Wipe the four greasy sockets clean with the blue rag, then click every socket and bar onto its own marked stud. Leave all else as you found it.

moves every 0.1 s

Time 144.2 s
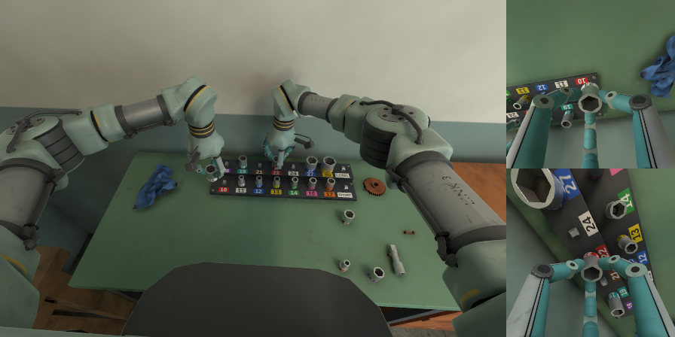C550 R521643378498600499413497451023t500482644i518510645m482510645e560566322 L469629356499600500404499471026t500521645i520489645m483490644e409570320

R500497498
hold
R500497498
hold
hold
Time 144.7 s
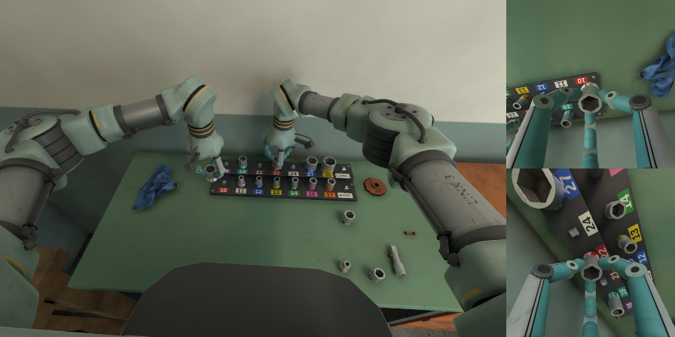C550 R521643377498600498413497451023t500482644i518510645m482510645e560565321 L469628355499600500404499471026t500521645i520489645m483490644e409570319

R500499498t500523487i469483478m531483478 L504498498
Rt500508497i488493495m512493495 L508498498500500499500
R500497498t500499500i500500501m499500500 L512498497
R501494498t500498500i501501500m498501500 L512498497
R501488498t500498499i502502499m498502499 L509498498
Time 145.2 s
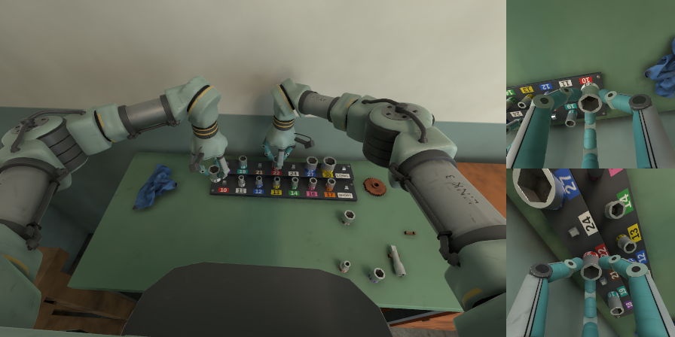C550 R521643377498600499413497451029t500478645i520511646m480511646e560565321 L472628354500600500404500471026t500521645i520489645m483490644e411571320

R501481497t500497499i503502499m497502499
R502478492t500491501i506504500m493504500 L503498498t500469480i464526467m532520475
R503482483t500492502i507504501m494504501
R506489465t500494502i505503501 L501498498
R509494449t500497501m498502501
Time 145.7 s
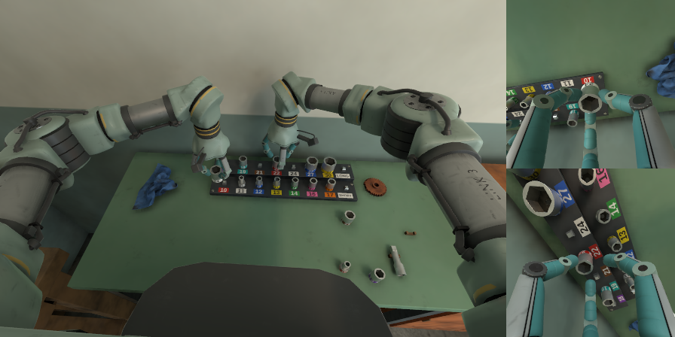C550 R522636371498600499413498451045t500470646i527515646m474515646e567560321 L473628354500600500404500471026t500521645i520489645m483490644e412571320

R511497435500500500500
R512498428 Lt500468480i464526466
R512498425500500499500
R512499424
R512499424500500499500
